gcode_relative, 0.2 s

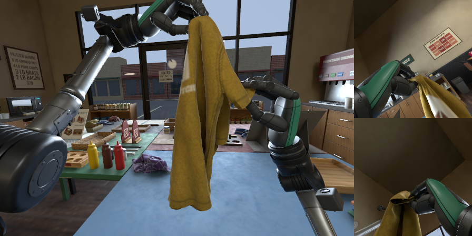R 525 -76 423, 6 87 48, -4 -48 88, 0, tips 15 43 122, 21 56 125, 4 54 124, -13 51 121, -28 52 109. L 562 7 555, -9 -84 -53, 5 53 -85, 0, tips 18 -45 121, 21 -61 125, 4 -59 124, -12 -56 122, -27 -57 109. Base. Head 8 -4. Camera 217 13 432, 97 14 -19, 13 -99 -4

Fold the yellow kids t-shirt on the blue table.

T1 G91 G1 X-0.4 Y-13.3 Z12.9 A-4.5 B0.3 C-0.5 S0.0
T2 G91 G1 X-0.3 Y0.0 Z-5.1 A0.0 B0.0 C0.0 S0.0
